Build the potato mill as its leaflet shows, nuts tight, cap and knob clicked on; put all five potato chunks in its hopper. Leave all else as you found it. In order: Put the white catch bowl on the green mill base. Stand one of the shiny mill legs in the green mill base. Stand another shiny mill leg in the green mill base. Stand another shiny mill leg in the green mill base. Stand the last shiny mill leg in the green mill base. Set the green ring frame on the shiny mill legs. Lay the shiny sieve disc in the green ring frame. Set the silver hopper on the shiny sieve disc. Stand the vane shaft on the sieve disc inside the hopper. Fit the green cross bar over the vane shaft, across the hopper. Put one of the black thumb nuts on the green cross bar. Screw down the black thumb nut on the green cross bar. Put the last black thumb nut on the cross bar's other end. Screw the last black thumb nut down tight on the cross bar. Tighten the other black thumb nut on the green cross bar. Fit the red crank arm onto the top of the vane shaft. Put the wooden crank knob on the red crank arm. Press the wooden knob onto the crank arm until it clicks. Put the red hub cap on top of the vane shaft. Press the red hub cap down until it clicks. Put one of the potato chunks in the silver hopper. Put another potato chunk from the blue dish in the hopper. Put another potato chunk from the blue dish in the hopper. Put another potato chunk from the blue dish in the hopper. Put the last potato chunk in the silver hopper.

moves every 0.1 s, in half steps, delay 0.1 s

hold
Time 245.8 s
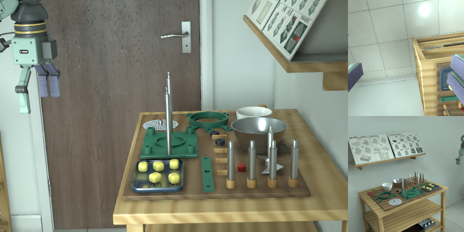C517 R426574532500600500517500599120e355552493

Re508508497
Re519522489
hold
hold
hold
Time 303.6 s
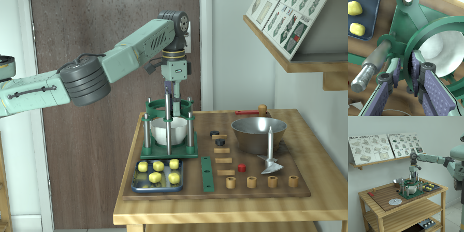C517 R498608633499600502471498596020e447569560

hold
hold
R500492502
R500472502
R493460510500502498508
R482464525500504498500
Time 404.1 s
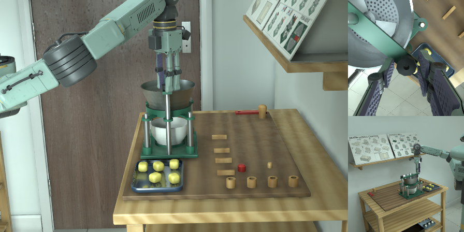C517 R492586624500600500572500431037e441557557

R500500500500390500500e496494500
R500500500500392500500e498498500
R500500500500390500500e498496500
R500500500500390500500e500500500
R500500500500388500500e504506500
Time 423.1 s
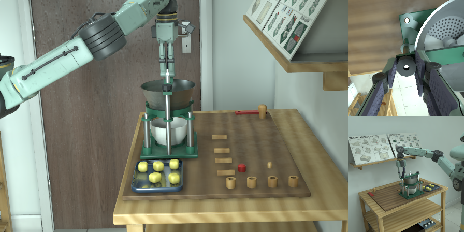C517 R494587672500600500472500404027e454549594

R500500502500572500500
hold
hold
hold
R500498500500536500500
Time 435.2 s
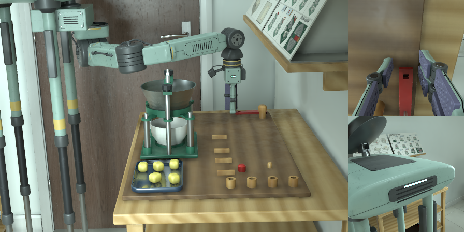C517 R549635729500600500499500600040e463583703

R522508499
hold
hold
R500500500
R500500500500500500460
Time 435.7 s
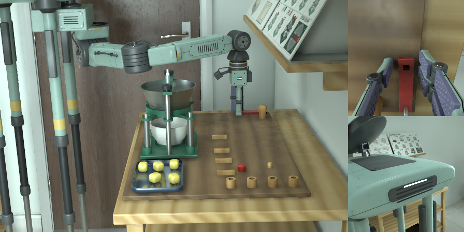C517 R554637729500600500499500600040e467583705

hold
hold
hold
hold
hold
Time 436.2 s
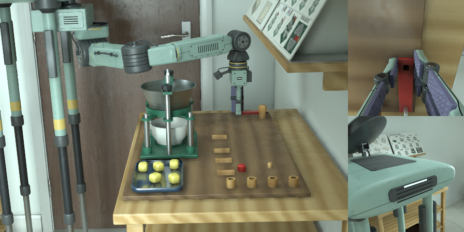C517 R554637729500600500499500600024e467583705

hold
hold
R480490499500502500500
R458480495500506498500
R439480478500522496500
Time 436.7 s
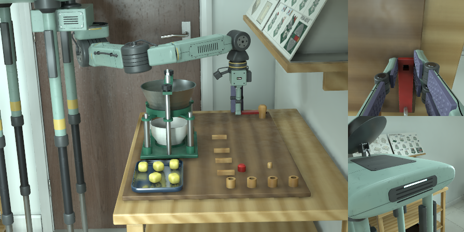C517 R552636729500600499499500600023e466583704

R428488461500540494500
R423488445503552492500
R424480439503556490500
R430460433503554492500
R444440434500544494500
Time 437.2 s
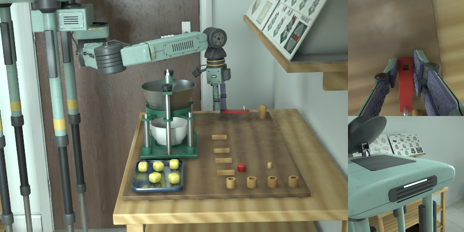C517 R534632718507600499535499594023e443582694

R456426437500538496500
R460418437500534498500
R462418437502532498500
R462418439500532496500
R462418437500532496500
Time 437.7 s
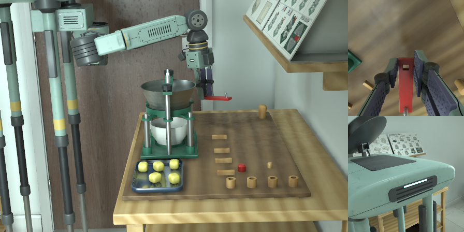C517 R521613701510599497565495576023e427573693

R462416437500532498500
R464420440500532498500
R462418437500534496500
R462420439500532496500
R460418435500532498500
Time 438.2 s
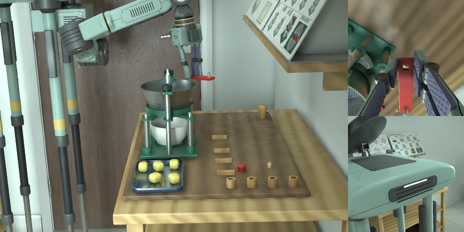C517 R511591685512599495585492553023e419563695

R460426429500534500500
R461440423500536500500
R458456411498538504500e514484507
R458474405498538506500e524492504
R462494405499536510500e532502502
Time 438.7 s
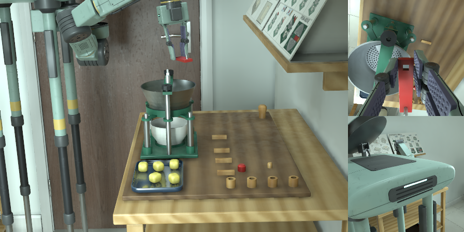C517 R500573665510599492597492523023e419554698

R467508414497530510500e536502500
R476516434497522510500
R485516455497514508500
R493508478498506504500
R499504492498502502500
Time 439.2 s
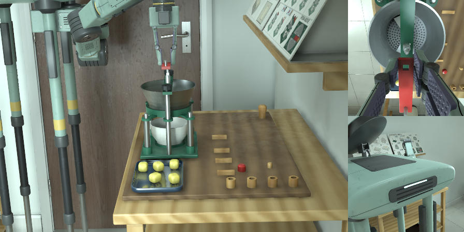C517 R492574645501600490600499499023e427554699

hold
hold
hold
hold
R503500516
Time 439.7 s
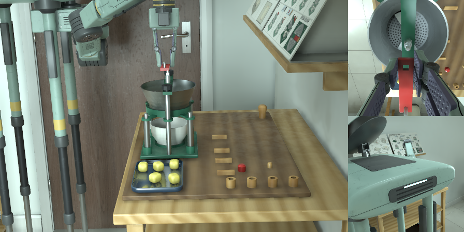C517 R492574644500599490600500498023e428554699

R506504528498498500500
R506508528500496498500
R503510520502498496500
R499514510505498492500
R498516504507500488500
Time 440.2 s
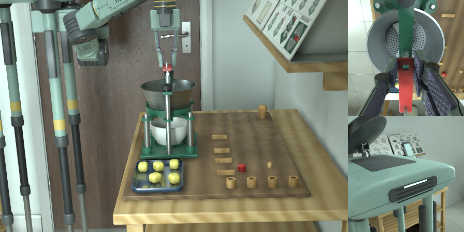C517 R493576650502599490600498499023e423556698

R496516502503500488500
R496512504495500490500
R498508504
R498508502
R500508500
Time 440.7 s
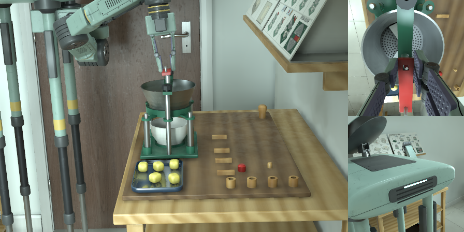C517 R492579650510599489599490500023e416560696

R502504498
R504500496
R504500496
R504502496502500502500
R502502498504500504500
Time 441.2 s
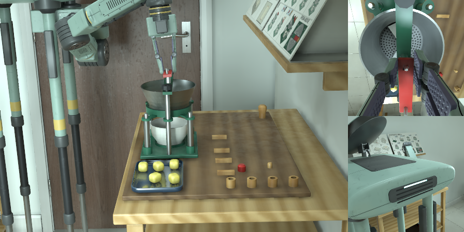C517 R493580650510599490600490500023e417560696

R500504500507500508500
R500506500511500511500
R500506500511500511500
R500506502507500508500e524490504
R500504502504500504500
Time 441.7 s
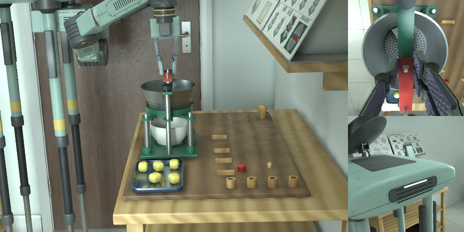C517 R493581650502600498600498499023e424559697

hold
hold
R500504500500500500512
hold
hold
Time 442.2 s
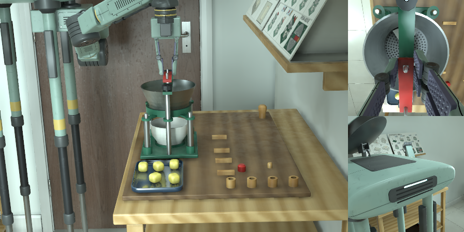C517 R493581650500600499600500499025e425558697

hold
hold
hold
R502498502500500500510
R501486518500498500500
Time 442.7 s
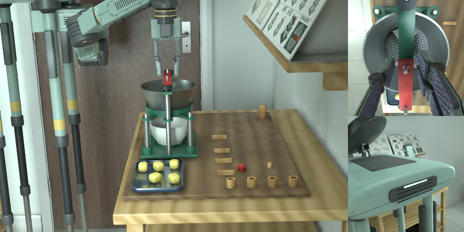C517 R493582650500600499600500499036e425558697

R504474538500494500500
R512474563496484500500
R523482582494470500500
R532492594492460499500e476484506
R540496601492456497500
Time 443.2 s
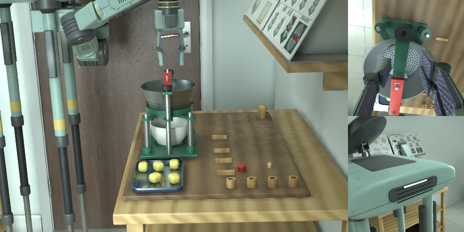C517 R497577665501600496599500515045e421556698

R548500599492458497500
R558504594494462498500
R571510587496466498500
R577512581496470496500
R579518575496470496500
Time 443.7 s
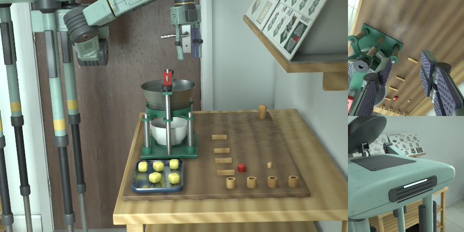C517 R512578690506599490587500549045e424554699

R580526571496468496500e552496509
R582540567496464494500e550504507
R580552559495460492500
R573566545495456492500
R570578535497452490500
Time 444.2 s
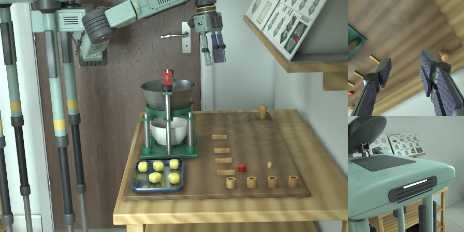C517 R533588707514598488567499574045e439556700

R565590524497450490500
R559594518495452490500
R557596516495452490500
R557594514497452488500
R553590513497452490500
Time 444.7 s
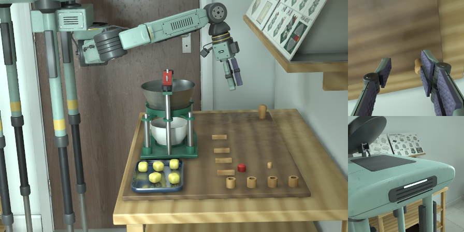C517 R550612714526596493528499596045e447571697

R547586511497458492500
R536566506496472494500
R522546501498488496500
R508522499
R502506498
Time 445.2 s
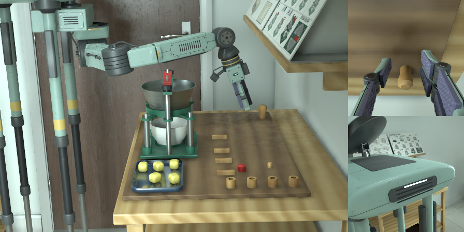C517 R559629716532595499503500600045e452583697

R500500498500500498500
hold
hold
R516506499
R534512498
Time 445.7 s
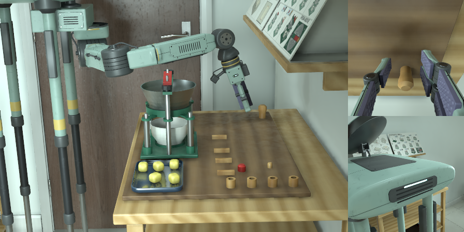C517 R559630716533594499503500600045e451584697

R546516499
R546516499
R538514498
R528512498500500500500
R524510500
